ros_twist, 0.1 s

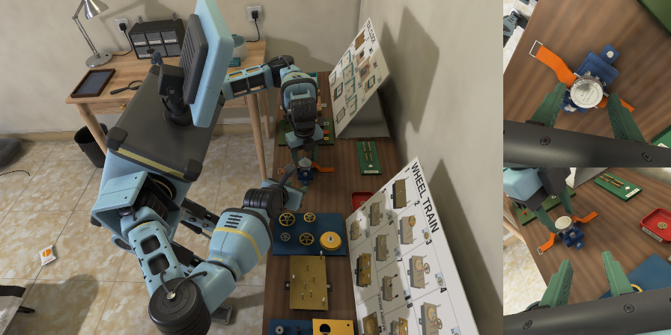R 456 -71 970, 33 75 -57, 91 -41 -1, 40. L 473 100 914, 0 0 -100, 89 45 1, 55. Base. Camera 525 -734 1747, -20 68 -71, 98 15 -13

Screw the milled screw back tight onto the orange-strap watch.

right_twist: {linear: {x: 0.000, y: 0.000, z: 0.000}, angular: {x: 0.00, y: 0.00, z: 0.00}}
right_gripper: {position: 0.040}
left_twist: {linear: {x: 0.001, y: 0.033, z: 0.080}, angular: {x: -0.21, y: -0.13, z: 0.32}}
left_gripper: {position: 0.056}
cmd_vel: {linear: {x: 0.000, y: 0.000}, angular: {z: 0.00}}
